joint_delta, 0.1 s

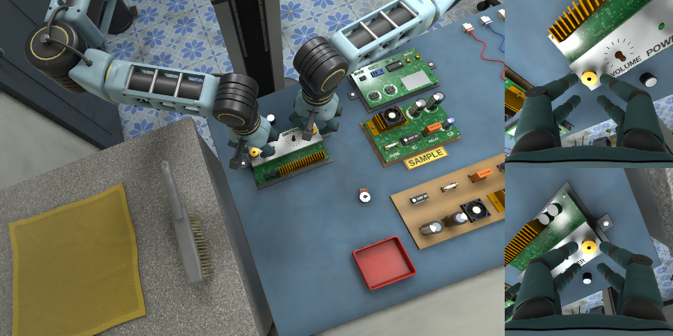R joints 84 28 -95 96 -91 83 6, 450 -65 55, -8 4 -100, -48 -88 1, 28, tips 19 -22 131, 19 22 131, -19 20 131, -19 -20 131. L joints 69 29 -77 102 -105 99 -49, 427 82 54, -7 4 -100, -48 -88 0, 29, tips 18 22 131, 19 -22 131, -19 -20 131, -19 20 131. Torso joints 713. Base. Camera 731 -40 660, -35 -7 -93, 19 97 -14

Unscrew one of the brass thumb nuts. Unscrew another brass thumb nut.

R502502497505486469864501t500500500i500501500m500501500r500499500 L531506466499497486147499t500500500i500500500m500500500r500501500 B500500500
